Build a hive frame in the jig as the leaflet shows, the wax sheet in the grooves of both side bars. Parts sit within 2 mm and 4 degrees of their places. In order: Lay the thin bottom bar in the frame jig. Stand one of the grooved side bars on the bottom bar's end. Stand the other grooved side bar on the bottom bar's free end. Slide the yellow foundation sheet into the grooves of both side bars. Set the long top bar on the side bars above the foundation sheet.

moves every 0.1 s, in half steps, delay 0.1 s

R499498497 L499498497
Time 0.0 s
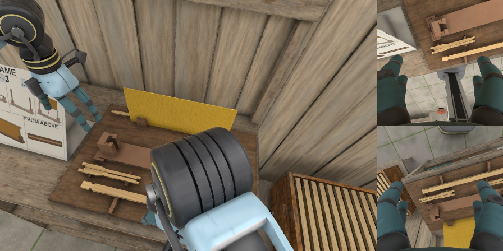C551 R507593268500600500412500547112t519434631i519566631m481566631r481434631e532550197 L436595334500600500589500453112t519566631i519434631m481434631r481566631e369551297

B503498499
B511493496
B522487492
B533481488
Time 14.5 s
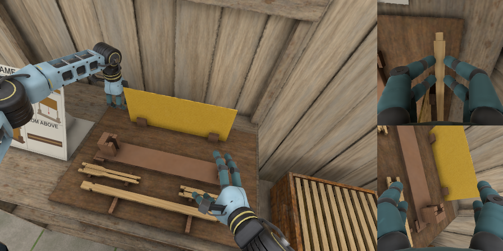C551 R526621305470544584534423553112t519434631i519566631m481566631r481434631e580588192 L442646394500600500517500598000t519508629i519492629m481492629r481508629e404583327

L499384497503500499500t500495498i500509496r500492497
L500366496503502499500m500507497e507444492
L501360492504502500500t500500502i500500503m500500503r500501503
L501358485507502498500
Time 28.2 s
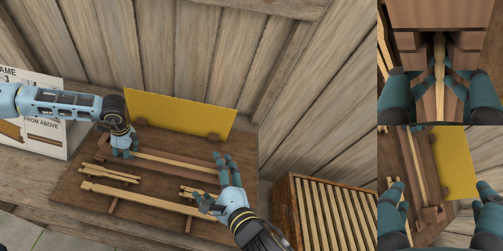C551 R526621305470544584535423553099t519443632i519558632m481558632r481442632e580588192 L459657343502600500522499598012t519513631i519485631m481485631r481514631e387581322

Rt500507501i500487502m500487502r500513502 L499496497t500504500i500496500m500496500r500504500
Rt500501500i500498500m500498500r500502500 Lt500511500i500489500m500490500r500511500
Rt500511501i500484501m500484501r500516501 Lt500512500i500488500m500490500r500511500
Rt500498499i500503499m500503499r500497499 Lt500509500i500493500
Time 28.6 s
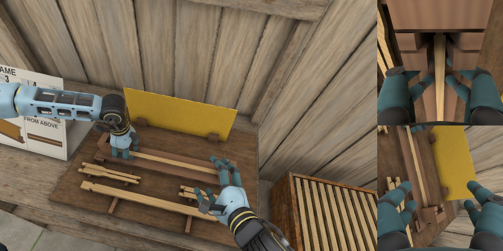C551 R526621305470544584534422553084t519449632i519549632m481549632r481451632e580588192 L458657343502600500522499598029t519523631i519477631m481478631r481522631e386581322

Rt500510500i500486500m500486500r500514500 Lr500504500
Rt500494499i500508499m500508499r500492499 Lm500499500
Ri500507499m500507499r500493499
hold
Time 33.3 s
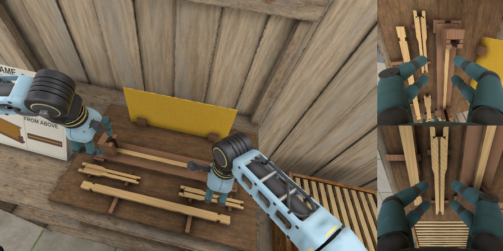C551 R532642305500600500520500598034t519475631i519525631m481525631r481475631e565575237 L447618329504598522520478596040t519528631i519472631m481472631r481528631e369574310

R527500472500508500500 L535500498501508498500 B500500517
R531500469500510500500 L539500497501510498500 B500500519
R532498465500510500500 L540498496501510498500 B500500520
R535498464500512500500 L544498497500512500500 B501500521
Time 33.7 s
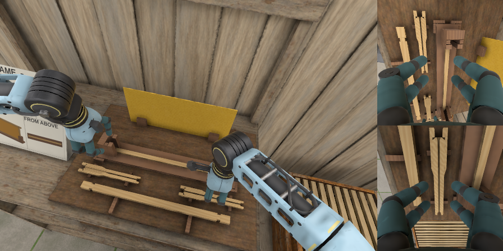C551 R531642306500600500520500598034t519475631i519525631m481525631r481475631e567574239 L446618329504598522519478596040t519528631i519472631m481472631r481528631e368571309

R537500464500512500500 L548498498500512500500 B501500522
R537500463500512500500 L549498499500512500500 B501499523
R540500461500512500500 L550498497500512500500 B500499523
R541498460500512500500 L551498495503514499500 B500500524
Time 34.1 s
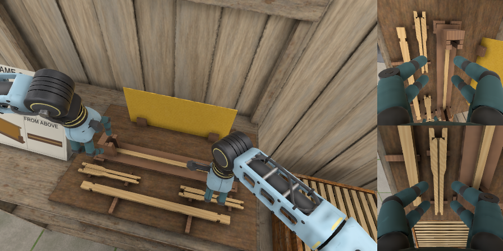C551 R532643306500600501520499598034t519475631i519525631m481525631r481475631e570574240 L447618329504598521519478596040t519528631i519472631m481472631r481528631e369568307

R541498458500514500500 L551498495503514499500 B500500524
R539498459498514499500 L550500497501514498500 B501500524
R540498461498514499500e522496457 L551500500500512500500e544482520 B501500524
R540500461498512499500 L552500498500512500500e544480518 B501500524
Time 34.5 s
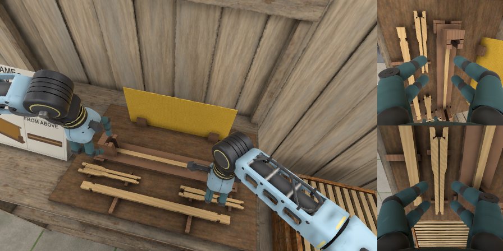C551 R532642305500600501520499598034t519475631i519525631m481525631r481475631e572574242 L447618329504597522520478595040t519528631i519472631m481472631r481528631e369566304

R537500463500512500500 L549500499500512500500 B500500523
R535498462500512500500 L546498496501512498500 B500500522
R535498464500512500500 L544498497501512498500 B500500520
R532498465500512500500 L541498498501512498500 B501500519
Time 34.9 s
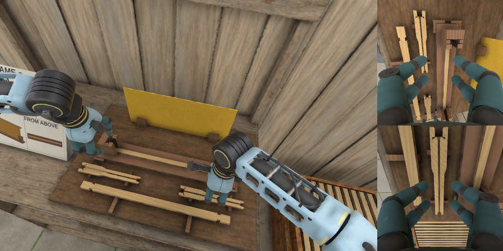C551 R532642305500600501520499598034t519475631i519525631m481525631r481475631e574574242 L447618328504598522520478596040t519528631i519472631m481472631r481528631e369563302

R531500469500510500500 L539500499500510500500 B501500518
R527500472498508499500 L537500499500510500500 B500500516
R524500475498508499500 L530500498500508500500 B500500514
R522498476500508500500 L527498495501508498500 B500500512
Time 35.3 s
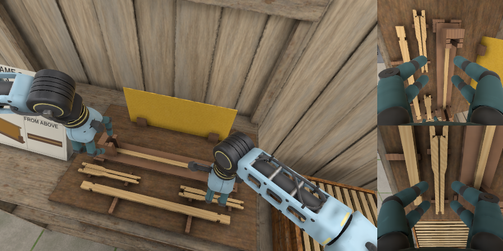C551 R532643305500600500521500598034t519475631i519525631m481525631r481475631e576575243 L448618329504598521520478595040t519528631i519472631m481472631r481528631e370562300

R518498481500506500500 L522498498 B500500511
R514498484500504500500 L518500498500504500500 B500500508
R509500488500504500500 L513500499500504500500 B500500506
R505500491 B500500503
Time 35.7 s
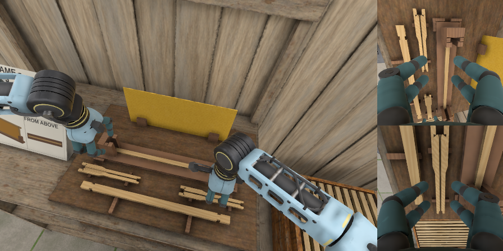C551 R533642304500600500521500598034t519475631i519525631m481525631r481475631e577576242 L448618329505598522521478595040t519528631i519472631m481472631r481528631e371562300

L504498500
R501498496 L501498498
hold
hold
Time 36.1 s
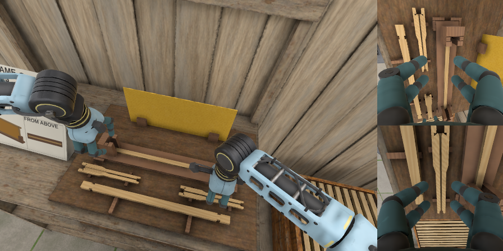C551 R533642304500600500522500598034t519475631i519525631m481525631r481475631e577577242 L449618329505598521521478595040t519528631i519472631m481472631r481528631e371562300

hold
R496514499 L492500488
R496530500 L485498477
R493552502500498500500 L473498462503498499500
R495564502 L465498451504498500500
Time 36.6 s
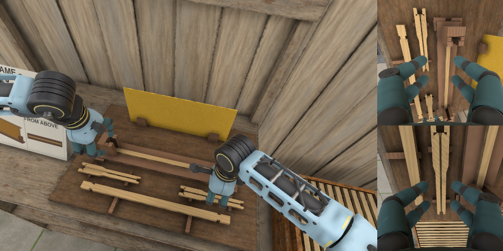C551 R533645304500600500522500598034t519475631i519525631m481525631r481475631e577578243 L447618327505598522521478595040t519528631i519472631m481472631r481528631e369562299

R495568502 L459498442504498500500
R496560500 L458500440504498500500
R498546499 L462500448
R499532497 L471500457
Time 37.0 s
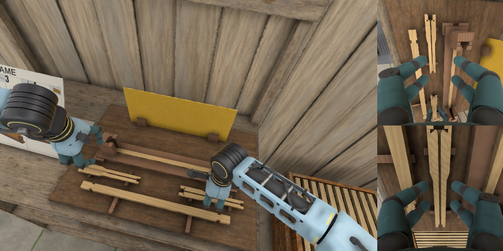C551 R532656305500600500521500598034t519474631i519525631m481525631r481475631e576581246 L441618318505597525520475595040t519528631i519472631m481472631r481528631e362563294

L483500472500500500500
L490500486
hold
hold
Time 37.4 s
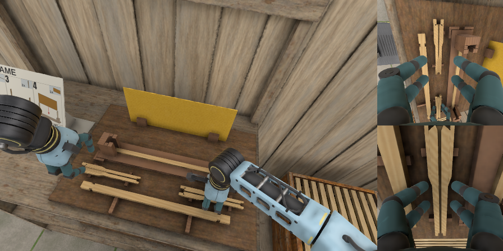C551 R532659305500600500521500598034t519474631i519525631m481525631r481475631e576582246 L438618314505597525520474595040t519528631i519472631m481472631r481528631e359563293

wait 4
R498500499
hold
hold
hold
R499498497t500505500i500495500m500495500r500505500
hold
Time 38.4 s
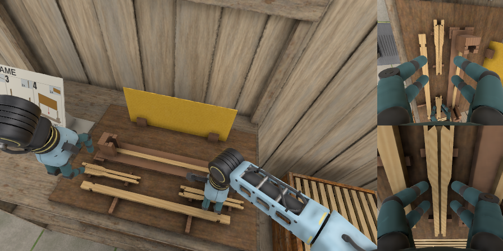C551 R532659305500600500521500598033t519475631i519525631m481525631r481475631e576582246 L438618314505597525520475595040t519528631i519472631m481472631r481528631e359563293

Rt500505500i500495500m500495500r500505500
Rt500505500i500495500m500495500r500506500
Rt500505500i500495500m500495500r500505500
Rt500505500i500495500m500495500r500505500
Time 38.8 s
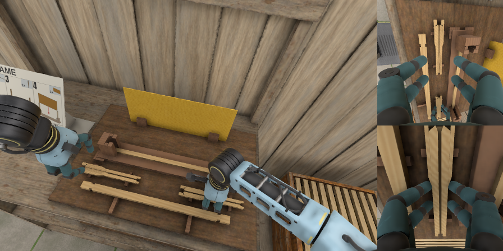C551 R532659305500600500521500598022t519481631i519519631m481519631r481481631e576582246 L438618314505597525520475595040t519528631i519472631m481472631r481528631e359563293

Rt500503499i500494498m500494498r500506498
Rt500511495i500481492m500482492r500518492
Rt500518491i500471485m500471485r500529485
Rt500520490i500469483m500469483r500531483
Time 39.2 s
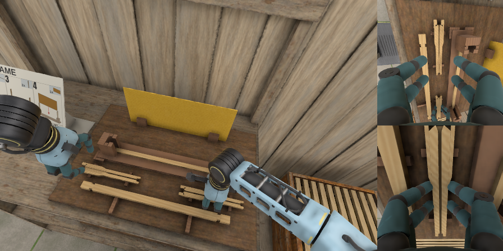C551 R532659305500600500521500598018t519483630i519518631m481517631r481483631e576582246 L438618314505597525520475595040t519528631i519472631m481472631r481528631e359563293

R498494499
R498486499t500518492
R494472500501500503500
R486456503502500507500e499484497
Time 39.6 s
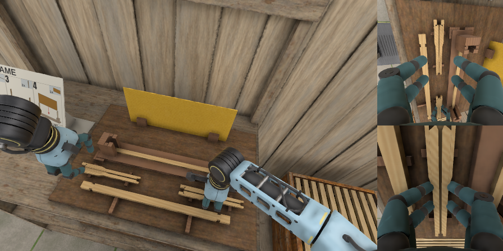C551 R532657305499600500521500598017t519484630i519517631m481517631r481484631e576581246 L438618314505597525520475595040t519528631i519472631m481472631r481528631e359563293

R470444512505500517500e499482497
R451438523507500528500
R435434531509500540500
R425434536509500546500
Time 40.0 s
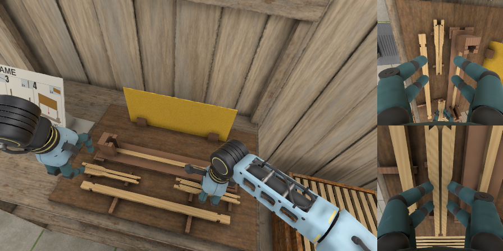C551 R525648308487599503521499598017t519484630i519517631m481517631r481484631e576579245 L438618314505597525520475595040t519528631i519472631m481472631r481528631e359563293

R419434540511500551500
R416436542511498551500
R415436541512500554500
R413436540512500554500e491506518
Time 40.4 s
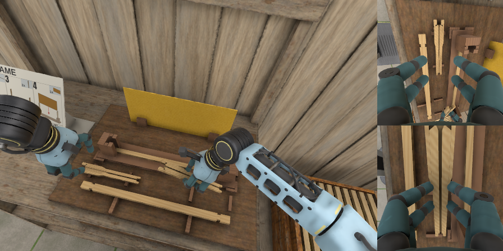C551 R513639314464593508521500598017t519484630i519517631m481517631r481484631e576580246 L438618314505597525520475595040t519528631i519472631m481472631r481528631e359563293

R415436541512500554500
R415436541512500554500
R412440542512500554500
R409444545512500554500
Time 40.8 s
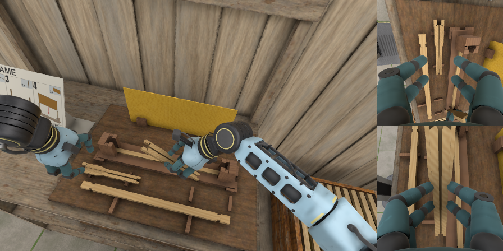C551 R497627322436576513520500598017t519484630i519517631m481517631r481484631e574582250 L438618314505597525520475595040t519528631i519472631m481472631r481528631e359564293

R404452546512500554500
R402458547512500554500
R397464547512500554500
R395466547512500554500e460558551
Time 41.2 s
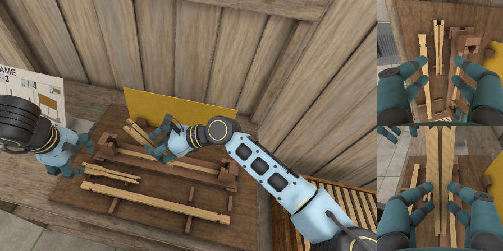C551 R483620329419557516520500598017t519484630i519517631m481517631r481484631e571586255 L438618314505597525520475595040t519528631i519472631m481472631r481528631e359564293

R395468549512500554500e451572552
R395468549512502554500e438594552
R395470549512502554500e428610546 L499500497
R395472547510502553500e412618542
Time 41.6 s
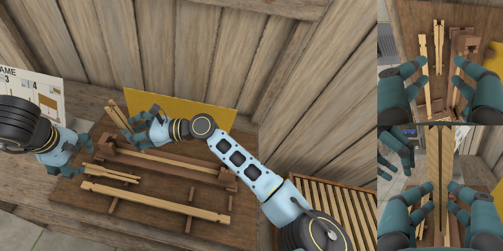C551 R466614337407531518519499598017t518484630i519517631m481517631r481484631e564597264 L438618314505597525520474595040t519528631i519472631m481472631r481528631e359563293

R401480542510502548500e405606538
R410492537508502541500e404592529
R428506527506502530500e416572520
R447514517e436554511
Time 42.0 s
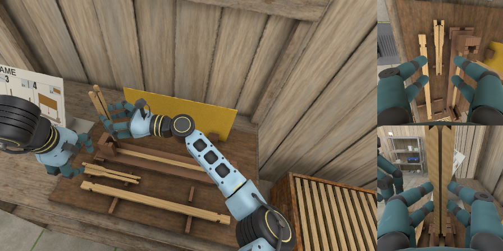C551 R449611345402504519519499598017t518484630i519517631m481517631r481484631e547616271 L438618314505597525520475595040t519528631i519472631m481472631r481528631e359563293

R468516507e458536504
Re478520501
R494504498
hold
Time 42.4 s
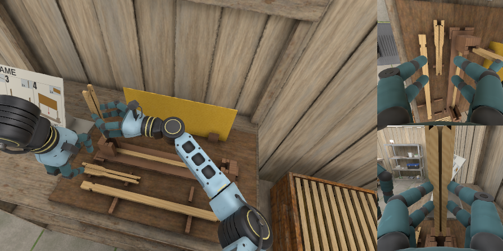C551 R445613346402500520520499598017t518484630i519517631m481517631r481484631e542620272 L438618314505597525520475595040t519528631i519472631m481472631r481528631e359564293

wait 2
R501502498500502500500
R501506498
R501514496500504500500
R501522496
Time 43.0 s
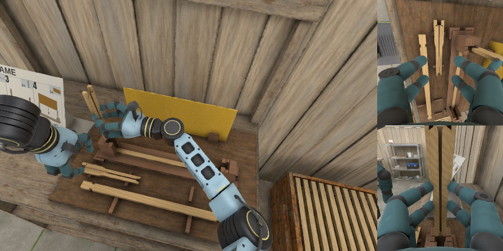C551 R445614346402500521521500598017t519484630i519517631m481517631r481484631e542621271 L438618314505597525520475595040t519528631i519472631m481472631r481528631e359564293

R501530496
R501540498
R501552498
R501564498499500502500
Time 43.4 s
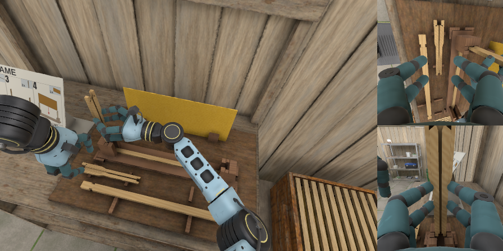C551 R445618346402500522522500598017t519484630i519517631m481517631r481484631e541623270 L438618314505597525520475595040t519528631i519472631m481472631r481528631e359564293

R501566496
R501564496
R501552496e484518492
R501542498e489510496
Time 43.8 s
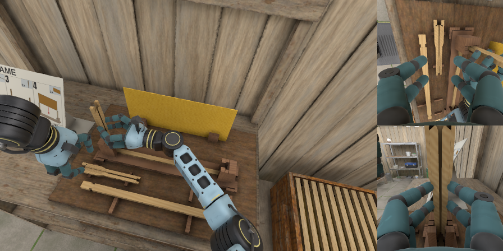C551 R445629346402500522522500598017t519484630i519517631m481517631r481484631e538629267 L438618314505597525520475595040t519528631i519472631m481472631r481528631e359564293

R499528497501500498500
R498520499
hold
hold
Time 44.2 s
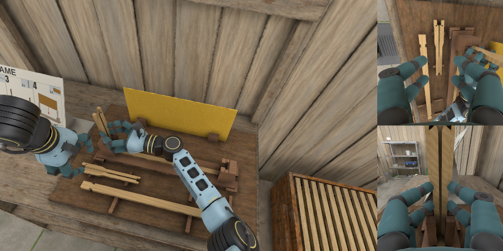C551 R445634346402500522522500598017t519484630i519517631m481517631r481484631e537630267 L438618314505597525520475595040t519528631i519472631m481472631r481528631e359564293

hold
Rt500517493i500469483m500469483
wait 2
R501500496t500509497i500483493m500483493r500516493
R503500497t500501500i500501500m500501500r500501500
Rt500498500i500502500m500502500r500498500
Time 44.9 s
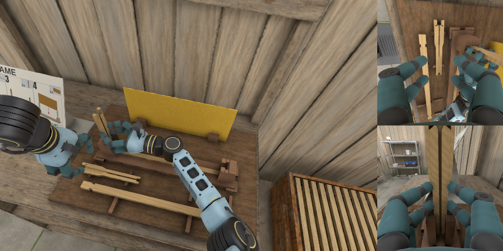C551 R445634346402500522522500598019t519483630i519518631m481518631r481483631e537630267 L438618314505597525520475595040t519528631i519472631m481472631r481528631e359564293

Rt500496500i500504500m500504500r500496500
Rt500491500i500508500m500509500r500490500
Rt500490501i500509500m500509500r500489500
Rt500493501i500506500m500507500r500493500
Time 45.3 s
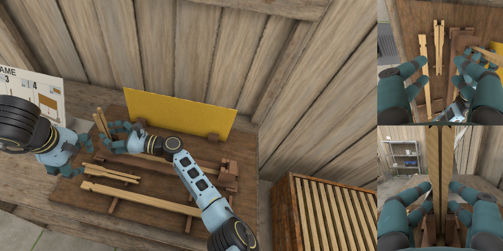C551 R445635346402500522522500598034t519475631i519525631m481525631r481475631e537630267 L438618314505597525520475595040t519528631i519472631m481472631r481528631e359564293

Rm500503500
hold
hold
R503498497
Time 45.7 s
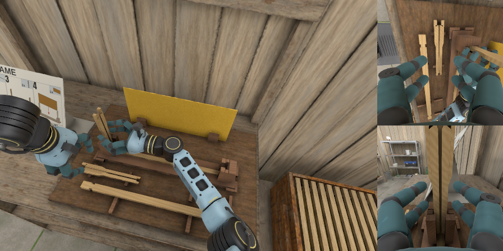C551 R445635346402500522522500598039t519472631i519528631m481528631r481472631e537630267 L438618314505597525520475595040t519528631i519472631m481472631r481528631e359564293

hold
hold
hold
hold
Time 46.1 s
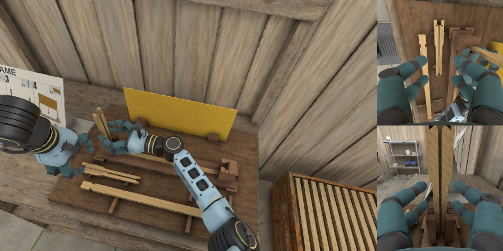C551 R446635346402500522522500598039t519472631i519528631m481528631r481472631e537630267 L438618314505597525520475595040t519528631i519472631m481472631r481528631e359564293

R501498496 Lt500499500i500501500m500501500r500499500
R510496495 Lt500498499i500504499m500504499r500496499
R522494491501500498500 Lt500494499i500509498m500509498r500491498
R544486484501500496500 Lt500499500i500502500m500502500r500498500
R567480474502500490500 Lt500496500i500506499m500506499r500494499
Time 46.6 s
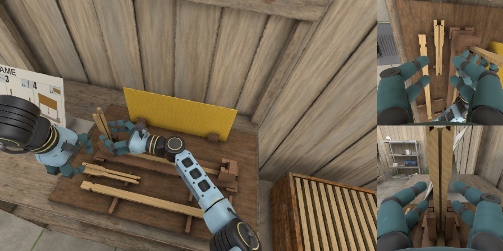C551 R448634345402501522522499598039t519472631i519528631m481528631r481472631e540629266 L438618314505597525520475595031t519524630i519477630m481478630r481522630e359564293

R592472459501500481500 Lt500501501i500497501m500497501r500503501
R610464449502500471500e611442458 Lr500503501
R620460440502500465500e619424450
R626458436502500460500 L501500498
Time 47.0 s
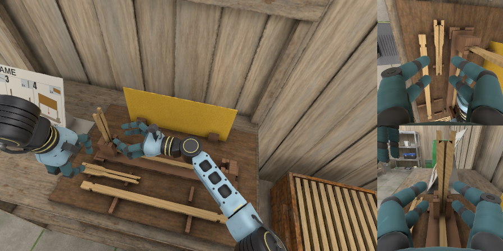C551 R465629338404514523523495597039t519472631i519528631m481528631r481472631e557622259 L438618314505597525520475595033t519525631i519475631m481476631r481524631e359563293

R627456434503500458500 L504508501497500501500
R627456432501500458500 L507520505493500502500
R627458432503502456500 L517540513484500503500
R627462432503502456500 L523558519477500504500
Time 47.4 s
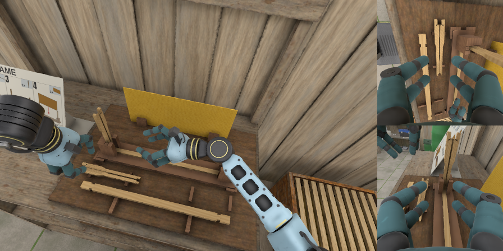C551 R485623328410535525522489597039t519472631i519528631m481528631r481472631e572609248 L439621315505598521520478596034t519525631i519475631m481475631r481525631e361564295

R628470430503504456500 L529572526472500507500e551518540
R627476427506506455500 L530580528472500507500
R628484426507508453500 L528582527475500506500
R626488423508510454500 L521582523480500503500
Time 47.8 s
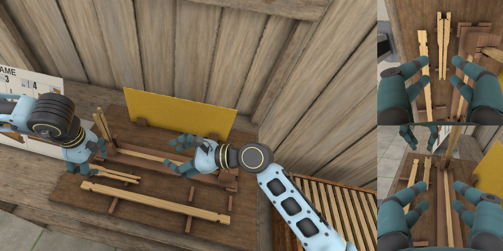C551 R506619317422555530522480595039t519472631i519528631m481528631r481472631e581598231 L444633319501600505520495598034t519525631i519475631m481475631r481525631e369568301

R625492422508512454500 L515576518489500502500
R625494422508512454500 L507568515
R625492422509512452500 L502554511
R624494424509512452500 L502540507500500500500
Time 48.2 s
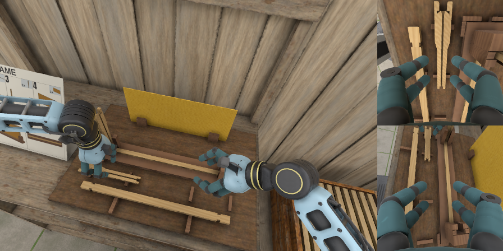C551 R527619305440570538523469592039t519472631i519528631m481528631r481472631e583589212 L446645322500600500520500598034t519525631i519475631m481475631r481525631e373573305

R621492425508510454500e479456390
R613494431507510458500e473466400 L500510500
R594496443506508466500
R569498457503506474500
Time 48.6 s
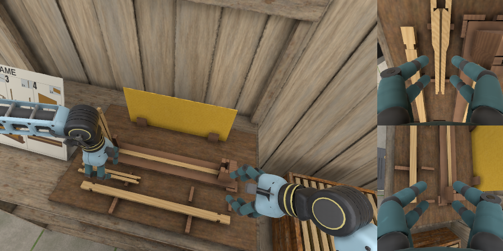C551 R546618295460580545520460589039t519472631i519528631m481528631r481472631e579582194 L446648323500600500520501598034t519525631i519475631m481475631r481525631e374575305

R541498475502504484500
R520498486
hold
hold
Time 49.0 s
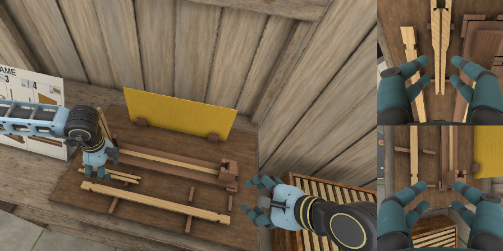C551 R551618292466582546519458589039t519472631i519528631m481528631r481472631e577581190 L446648323500600500520500598034t519525631i519475631m481475631r481525631e374575305

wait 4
R496498500
hold
hold
hold
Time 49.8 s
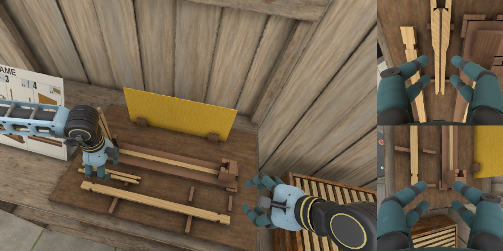C551 R551618292467582546519458589039t519472631i519528631m481528631r481472631e577581190 L446648323500600500520500598034t519525631i519475631m481475631r481525631e374575305

hold
L496514499
L496530499
L498548499
L498556499
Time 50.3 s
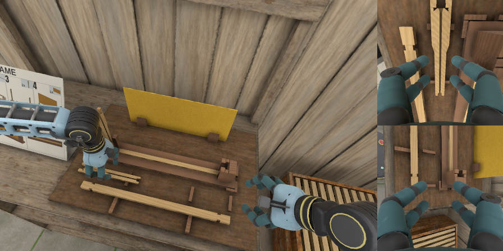C551 R551618292467582546519458589039t519472631i519528631m481528631r481472631e577581190 L446651323499600500520500598034t519525631i519475631m481475631r481525631e375576306

L498550499e506516507
L499538497e507510505
hold
L497510497
